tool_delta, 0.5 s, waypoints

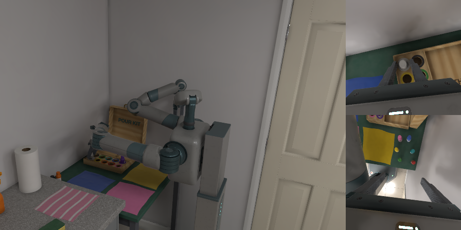R 83 730 1933, 0 100 0, 35 0 94, 128. L -520 1008 1879, -38 90 19, 44 0 90, 46. Base. Camera 1073, 2 34 94, 100 -6 0

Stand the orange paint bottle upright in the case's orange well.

R500500500500500500500 L526455446507500484500 B500500500
